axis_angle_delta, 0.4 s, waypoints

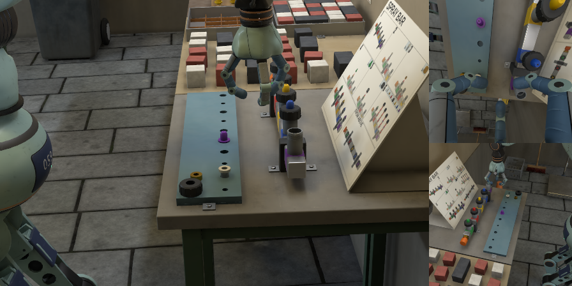R 526 -127 152, 1 1 -100, 92 -38 1, 47, tips 0 -31 133, 27 16 132, -27 16 132. Base. Camera 447 -1407 647, -1 91 -41, 100 -1 -4

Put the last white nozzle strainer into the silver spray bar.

position: -4.0 -2.8 -1.4; rotation: -0.01 0.01 1.00 36.5; gripper: 4.7; thumb: 0.0 0.0 0.0; index: 0.0 0.0 0.0; middle: 0.0 0.0 0.0
base: 0.0 0.0 0.0
